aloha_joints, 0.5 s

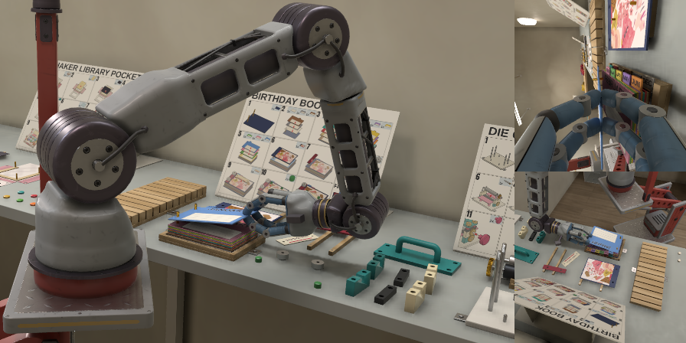R joints -18 59 101 55 90 17, 617 321 74, -76 62 -20, 15 -14 -98, 0, tips 19 -5 146, 18 7 146, -18 7 146, -18 -5 145. Torso joints 403. Base. Camera 326 -1056 557, 20 94 -27, 98 -19 6
[-0.308, 1.034, 1.763, 0.958, 1.564, 0.299, 0.00, 0.019, -0.005, 0.146, 0.018, 0.007, 0.146, -0.018, 0.007, 0.146, -0.018, -0.005, 0.145, 0.403, 0.000, 0.000, 0.000]

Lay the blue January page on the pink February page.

[-0.307, 1.037, 1.762, 0.957, 1.559, 0.297, 0.00, 0.019, -0.004, 0.146, 0.018, 0.006, 0.146, -0.018, 0.006, 0.146, -0.018, -0.004, 0.145, 0.403, 0.000, 0.000, 0.000]
